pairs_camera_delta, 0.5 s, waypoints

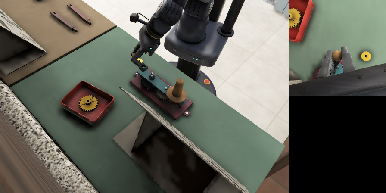R -40 -157 906, -54 52 67, -6 -81 58, 18. Base. Camera 761, 6 -58 -81

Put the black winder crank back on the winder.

position x=+35 y=+24 z=+0 rotation rx=+0.2 ry=+0.2 rz=+0.8 grip=-18 | base forward=+0 left=+0 turn_left=+0.0
